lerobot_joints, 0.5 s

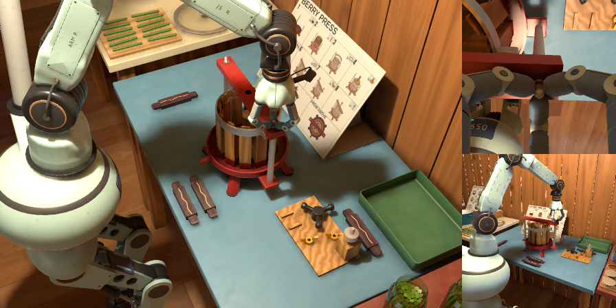R joints 28 14 101 5 57 88, 407 -217 260, 0 0 -100, -47 -88 0, 10, tips 0 -13 133, 12 6 133, -10 6 133. Torso joints 253. Base. Camera -53 -998 1136, 28 62 -73, 91 -42 -1
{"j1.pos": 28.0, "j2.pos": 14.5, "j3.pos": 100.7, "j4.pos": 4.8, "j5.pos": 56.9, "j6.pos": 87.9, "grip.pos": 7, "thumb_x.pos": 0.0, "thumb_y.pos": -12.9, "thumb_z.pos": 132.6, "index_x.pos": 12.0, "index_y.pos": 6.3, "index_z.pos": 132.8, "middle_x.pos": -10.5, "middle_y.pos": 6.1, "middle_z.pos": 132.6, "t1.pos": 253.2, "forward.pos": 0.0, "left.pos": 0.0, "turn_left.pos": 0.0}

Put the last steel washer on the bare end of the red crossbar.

{"j1.pos": 27.9, "j2.pos": 15.0, "j3.pos": 101.2, "j4.pos": 4.9, "j5.pos": 55.8, "j6.pos": 87.8, "grip.pos": 5, "thumb_x.pos": 0.0, "thumb_y.pos": -12.9, "thumb_z.pos": 132.4, "index_x.pos": 12.0, "index_y.pos": 6.4, "index_z.pos": 132.1, "middle_x.pos": -10.5, "middle_y.pos": 6.2, "middle_z.pos": 132.0, "t1.pos": 253.1, "forward.pos": 0.0, "left.pos": -0.1, "turn_left.pos": 0.0}
